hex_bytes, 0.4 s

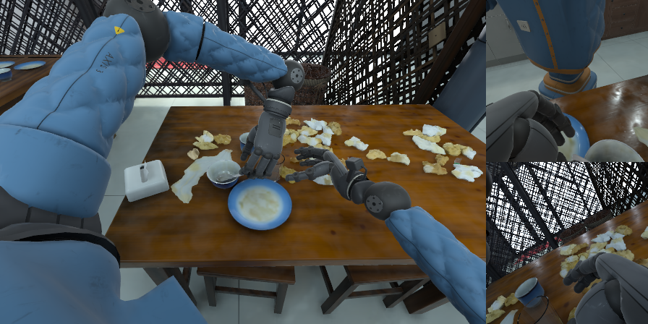R 141 383 408, -83 43 37, 41 1 91, 82, tips 17 -3 124, 28 95 125, 6 96 125, -17 96 121. L 6 354 384, -46 89 8, -9 -14 99, 30, tips 17 -24 124, 26 -70 125, 6 -70 125, -15 -70 121. Camera 459, 0 67 74, 100 0 0

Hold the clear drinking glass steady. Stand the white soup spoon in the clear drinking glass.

8008008008008008002518008008008008008008008008008008008007857DC8428707F575EB08800800800800800800800800800800800800
